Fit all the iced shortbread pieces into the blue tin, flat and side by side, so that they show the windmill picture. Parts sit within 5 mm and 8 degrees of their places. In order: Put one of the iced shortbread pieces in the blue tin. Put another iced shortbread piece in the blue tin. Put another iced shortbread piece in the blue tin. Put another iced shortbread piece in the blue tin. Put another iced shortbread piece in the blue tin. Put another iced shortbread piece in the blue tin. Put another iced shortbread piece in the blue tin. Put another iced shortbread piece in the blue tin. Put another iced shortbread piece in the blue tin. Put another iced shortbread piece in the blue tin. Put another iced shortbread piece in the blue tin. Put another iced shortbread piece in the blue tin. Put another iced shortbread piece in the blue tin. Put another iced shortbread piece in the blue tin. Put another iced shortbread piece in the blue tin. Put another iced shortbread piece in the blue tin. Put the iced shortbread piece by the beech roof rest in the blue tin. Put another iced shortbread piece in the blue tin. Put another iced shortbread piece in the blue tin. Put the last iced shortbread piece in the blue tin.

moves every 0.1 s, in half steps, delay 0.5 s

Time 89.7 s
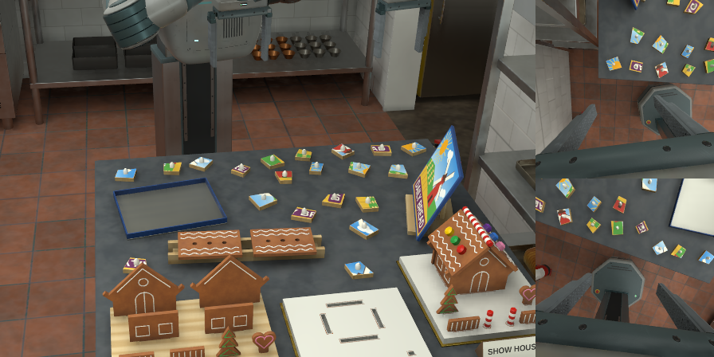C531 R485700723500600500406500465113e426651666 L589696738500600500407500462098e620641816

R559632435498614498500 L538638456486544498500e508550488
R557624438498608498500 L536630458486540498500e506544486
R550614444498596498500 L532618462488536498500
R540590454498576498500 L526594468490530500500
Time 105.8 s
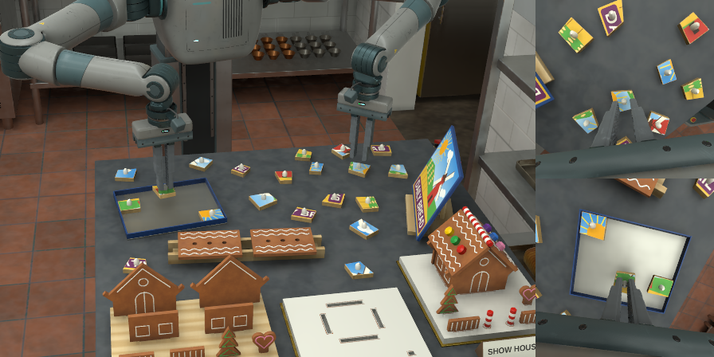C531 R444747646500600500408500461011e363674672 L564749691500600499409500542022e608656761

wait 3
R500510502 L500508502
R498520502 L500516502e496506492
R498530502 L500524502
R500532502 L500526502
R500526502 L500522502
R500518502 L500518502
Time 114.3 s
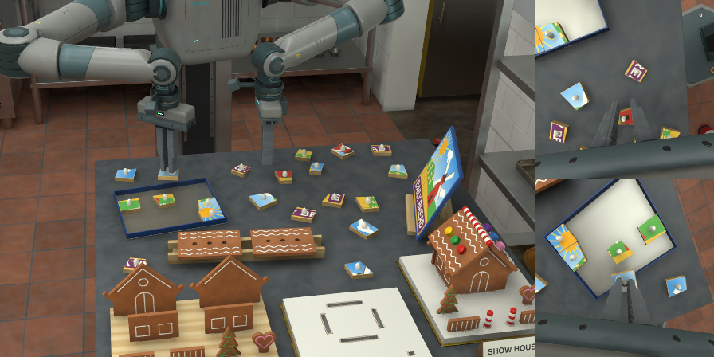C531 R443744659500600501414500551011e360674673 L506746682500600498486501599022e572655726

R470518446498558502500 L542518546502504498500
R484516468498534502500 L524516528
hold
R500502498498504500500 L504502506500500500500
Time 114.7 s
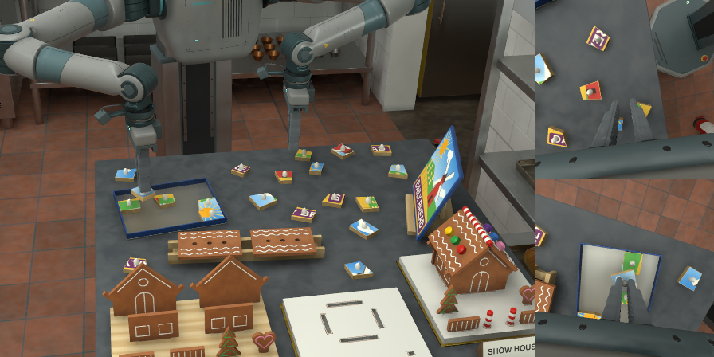C531 R431744638500600501475499597011e355673676 L522746700499600499489501599022e591654741

hold
R500496504498500500500
L500498502
hold
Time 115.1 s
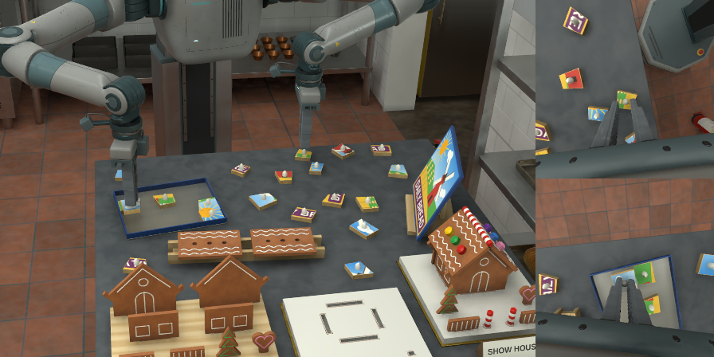C531 R426747629500600501508499600011e356675676 L529749707500600500491500600022e598655748

hold
hold
hold
R504496504
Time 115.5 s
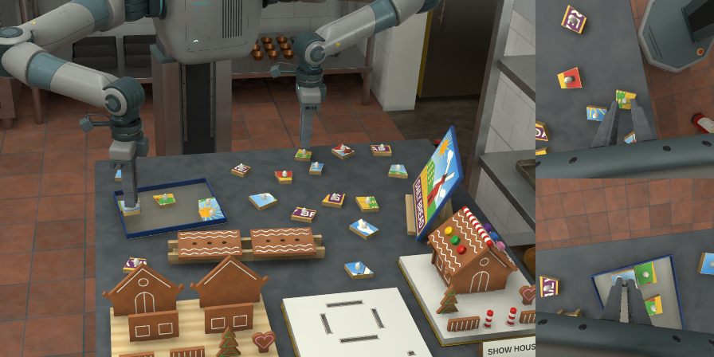C531 R426747628500600500509500600011e356675676 L529749708500600500491500600022e599655749

hold
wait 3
R500508502 L500508502
R500520502 L500516502
R500530502 L500524502
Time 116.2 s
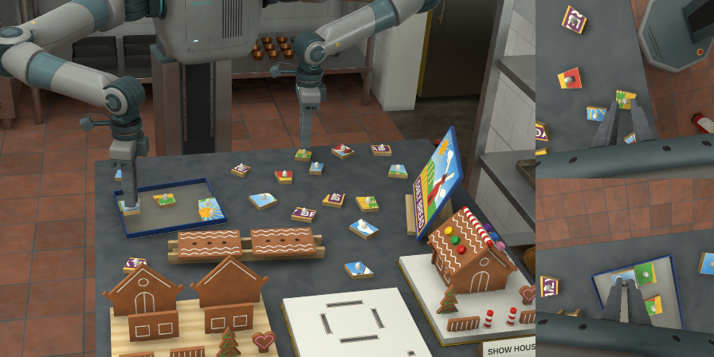C531 R426747629500600500508500600011e356675676 L529749707500600500491500600022e599655749

R500532502 L500526502
R498526502 L500524504
R496518504 L502518504
R498508504 L502510504
R500502504500500500511 L502504502500500500487
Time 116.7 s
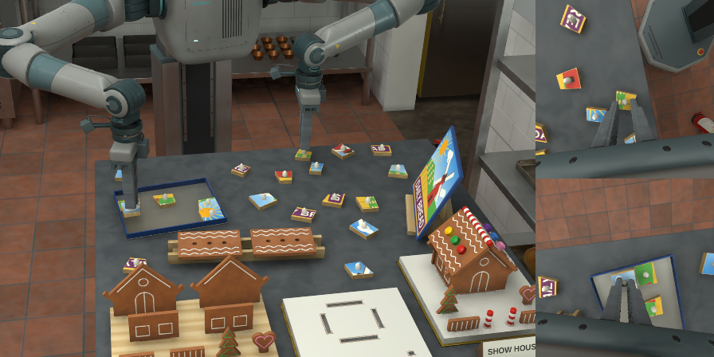C531 R426749629500600500508500600011e356676676 L529751707500600500491500600022e599656748

L500502502
hold
R500498502
R500494502 L500496502
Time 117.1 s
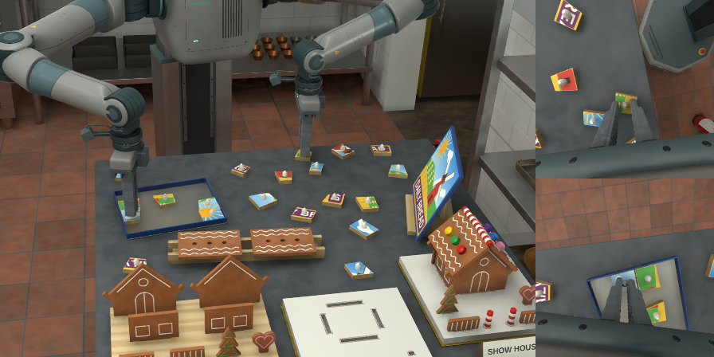C531 R426754629500600500508500600011e356678676 L529755707500600500491500600022e599659748

R500480502 L500482502
R500462504 L498464500
R498454512 L490448494500498500500
R496456524 L478444484500494500500e480464486
R492470546e478484514 L458454468500490500500e462470466
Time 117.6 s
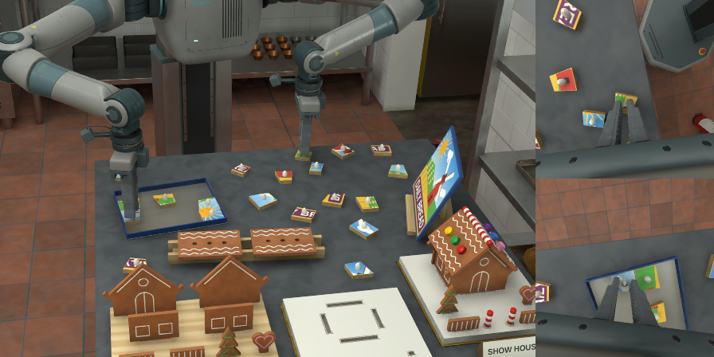C531 R426754629500600500508500600022e356678676 L529755707500600500491500600011e598659747

R485482568e464488522 L438464449500486500500e442476445
R479492596500492500500e450492532 L411480427500480500500e417492421
R475498614500480500500 L389488407500474500500e391500405
R475498616502450500500 L373496395498470500500e371508399
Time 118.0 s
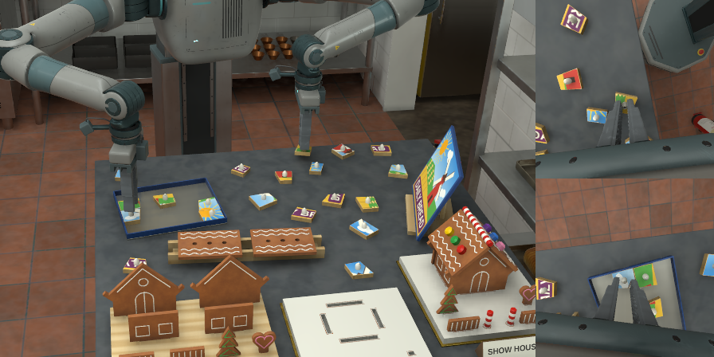C531 R426749629500600500508500600022e355676676 L528749707500600500491500600011e598656748

R477498606502420500500 L367498389498470500500e363512405
R481498594502396500500 L367500389498470500500
R483498588502388500500 L367498389498470500500
R483498586502388500500 L367498389498468502500
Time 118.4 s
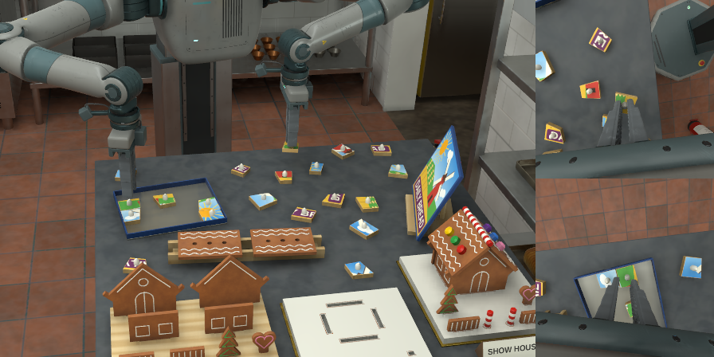C531 R423746641500600499506501600022e349674680 L517744697500600501482499598011e590652740

R483498584502392500500 L369498391496470500500e342528443
R485504574500406500500 L383502403496472502500e352528455
R489508562500420500500 L403506419496478500500
R492514548500438500500 L431514441498482500500
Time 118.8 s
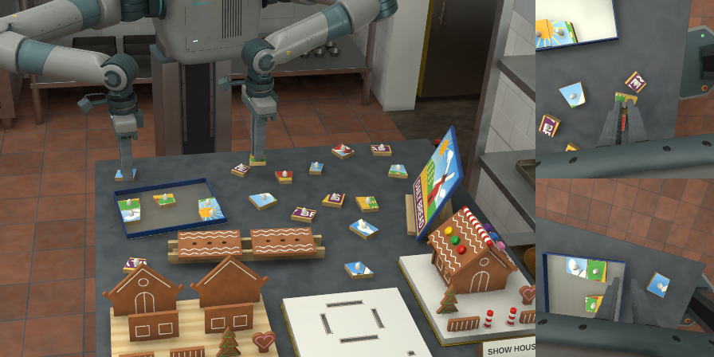C531 R419746658500600499463501593022e340674686 L495744679500600501465499594011e568653724

R496514538502452502500e492500506 L452518458498488500500
R498510524502470502500 L474514476
L490508490
R502500506500496500500
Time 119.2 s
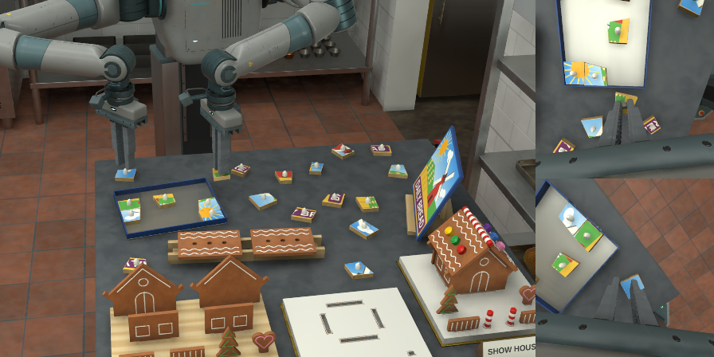C531 R416746671500600499417501555022e335675691 L474744661500600501450499586011e542657713

hold
R500498504
L502498502498500500500
hold
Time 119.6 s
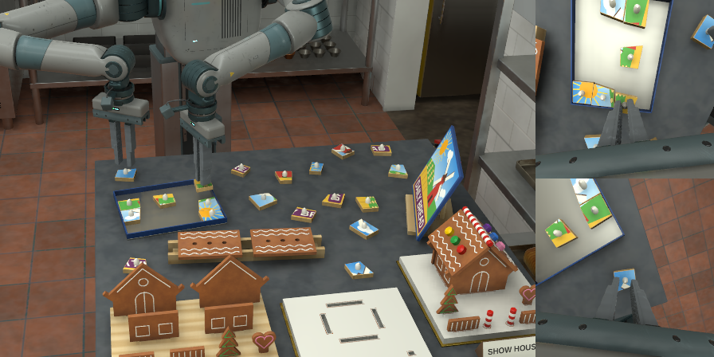C531 R415749676500600500405500531022e333675693 L466747654500600501444499583011e528662710

hold
hold
hold
R500506502 L500508504
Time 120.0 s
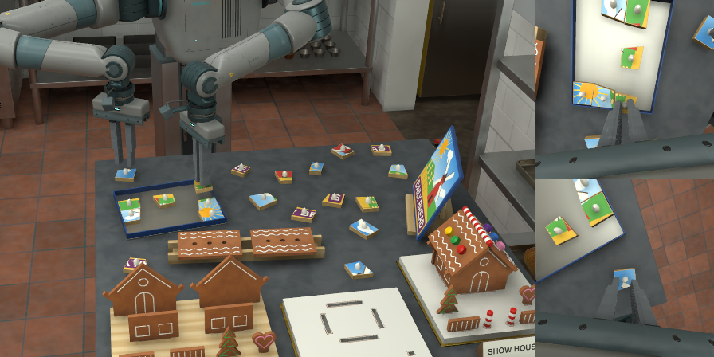C531 R415749677500600500405500530022e333675693 L466747653500600500444500583011e527663710

R500514502 L502518504
R500522502 L502528504
R500524502 L502530504
R502522502 L504526502
R502518502 L506520502
R502510502
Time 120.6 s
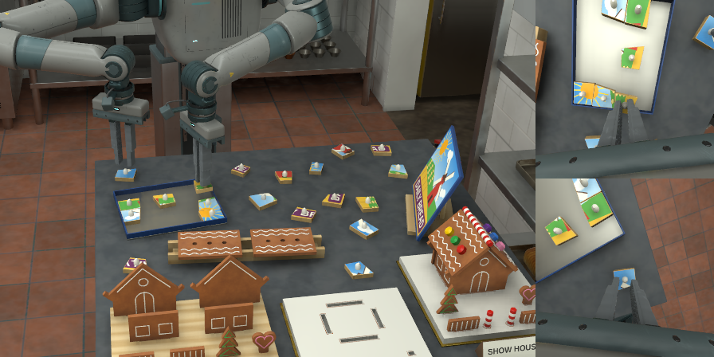C531 R415749677500600500405500530022e333675693 L466747653500600500444500583011e528663710

R500504504500500500488 L506504502500500500511
hold
hold
R502498502500500500497
